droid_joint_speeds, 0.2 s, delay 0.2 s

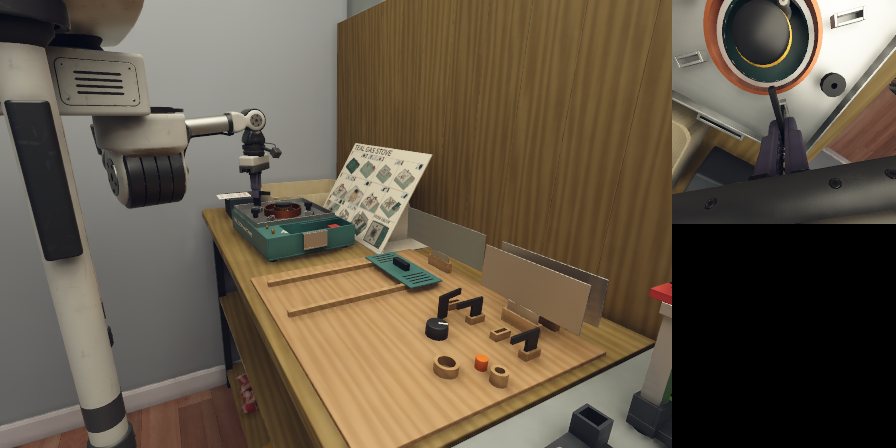R joints -97 96 84 99 83 95 48, 593 376 974, 0 0 -100, -78 -63 0, 4. Torso joints 638. Base. Camera 139 -685 1217, 56 78 -29, 81 -58 1

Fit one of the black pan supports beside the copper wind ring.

[0.00, 0.00, 0.00, 0.00, 0.00, 0.00, 0.01, 1.00, 0.000, 0.000, 0.000, 0.00]
